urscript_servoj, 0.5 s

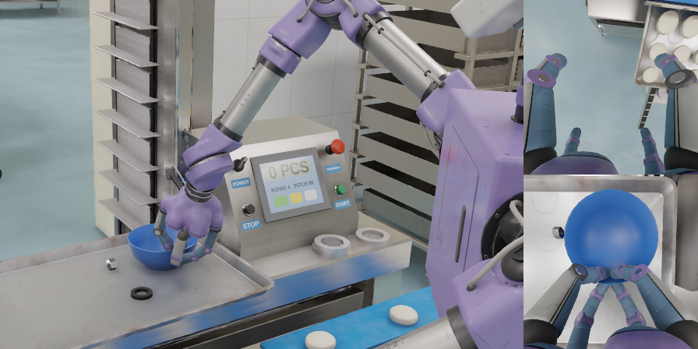R joints -46 144 106 -103 35 50, 578 -510 53, 26 -29 -92, -96 2 -28, 10, tips 0 -15 178, 14 -2 178, -2 14 177, -15 0 177. L joints 49 0 55 48 -131 138, 736 258 12, 0 0 -100, 0 -100 0, 195, tips 0 110 179, 110 0 179, 0 -110 179, -110 0 179. Camera 301 935 766, 7 -94 -33, -99 -9 5
servoj([-0.8020, 2.5130, 1.8437, -1.8023, 0.6082, 0.8784]) # right
rq_move(242) # right
set_thumb([0.000, -0.015, 0.178]) # right
set_index([0.014, -0.002, 0.178]) # right
set_middle([-0.002, 0.014, 0.177]) # right
set_ring([-0.015, 0.000, 0.177]) # right
servoj([0.8503, 0.0000, 0.9636, 0.8299, -2.2838, 2.4009]) # left
rq_move(0) # left
set_thumb([0.000, 0.110, 0.179]) # left
set_index([0.110, 0.000, 0.179]) # left
set_middle([0.000, -0.110, 0.179]) # left
set_ring([-0.110, 0.000, 0.179]) # left

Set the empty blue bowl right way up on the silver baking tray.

servoj([-0.6492, 2.4824, 1.9423, -1.7911, 0.7203, 0.7968]) # right
rq_move(190) # right
set_thumb([0.000, -0.034, 0.179]) # right
set_index([0.035, 0.000, 0.179]) # right
set_middle([0.000, 0.034, 0.179]) # right
set_ring([-0.035, 0.000, 0.179]) # right
